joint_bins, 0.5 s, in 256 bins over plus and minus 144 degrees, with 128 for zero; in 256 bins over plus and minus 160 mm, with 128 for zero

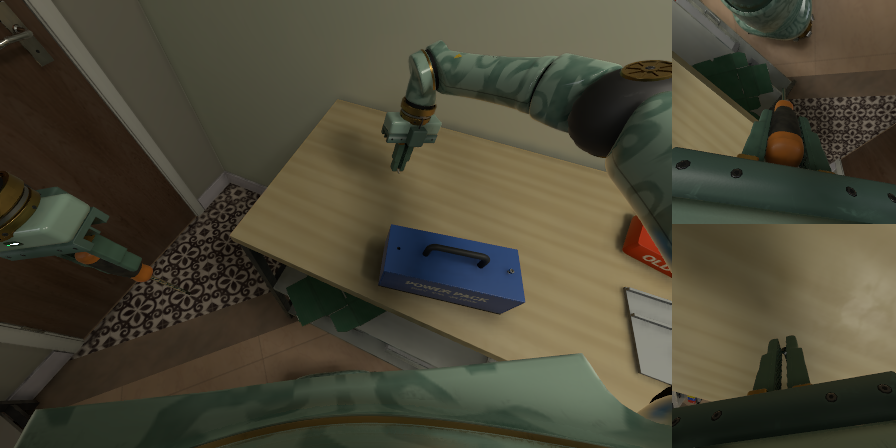R joints 94 23 -106 55 -99 93 -4, 587 -197 68, -15 12 -98, 6 -99 -13, 7. L joints 61 81 -49 139 -116 106 -162, 320 285 185, -1 -21 -98, 7 98 -20, 29. Torso joints 320. Base. Camera 143 -6 522, 54 -5 -84, -9 -100 0

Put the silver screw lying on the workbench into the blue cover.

127 133 130 134 137 138 84 0 128 128 128 128 128 128 128 0 128 128 128 128
